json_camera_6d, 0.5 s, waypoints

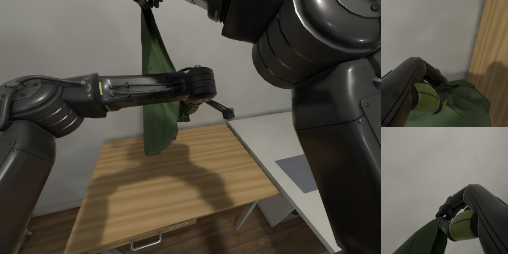R -119 -328 355, 9 8 99, 8 -99 8, 0, tips 16 45 122, 23 54 125, 5 54 124, -12 49 122, -28 51 109. L -27 -41 510, -48 56 68, -30 62 -72, 0, tips 16 -47 121, 21 -60 126, 4 -57 124, -12 -53 122, -28 -55 109. Base. Head -6 38. Camera 1452, 0 -79 -61
{"right": {"position": [-0.119, -0.328, 0.355], "rotation": [-0.993, -0.075, 0.094, 0.082, -0.994, 0.078], "gripper": 0.000, "thumb": [0.016, 0.045, 0.122], "index": [0.023, 0.054, 0.125], "middle": [0.005, 0.054, 0.124], "ring": [-0.012, 0.049, 0.122], "little": [-0.028, 0.051, 0.109]}, "left": {"position": [-0.027, -0.041, 0.510], "rotation": [0.822, 0.555, 0.130, -0.304, 0.619, -0.724], "gripper": 0.000, "thumb": [0.016, -0.047, 0.121], "index": [0.021, -0.060, 0.126], "middle": [0.004, -0.057, 0.124], "ring": [-0.012, -0.053, 0.122], "little": [-0.028, -0.055, 0.109]}, "base": [0.000, 0.000, 0.000], "head": [-0.107, 0.655]}

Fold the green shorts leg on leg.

{"right": {"position": [-0.124, -0.326, 0.368], "rotation": [-0.998, -0.047, 0.048, 0.051, -0.995, 0.083], "gripper": 0.000, "thumb": [0.019, 0.068, 0.110], "index": [0.020, 0.039, 0.118], "middle": [0.005, 0.048, 0.121], "ring": [-0.012, 0.049, 0.122], "little": [-0.028, 0.051, 0.109]}, "left": {"position": [-0.034, -0.027, 0.480], "rotation": [0.845, 0.534, -0.014, -0.400, 0.616, -0.679], "gripper": 0.000, "thumb": [0.019, -0.067, 0.110], "index": [0.020, -0.040, 0.118], "middle": [0.005, -0.052, 0.122], "ring": [-0.012, -0.053, 0.122], "little": [-0.028, -0.055, 0.109]}, "base": [0.000, 0.000, 0.000], "head": [-0.107, 0.655]}
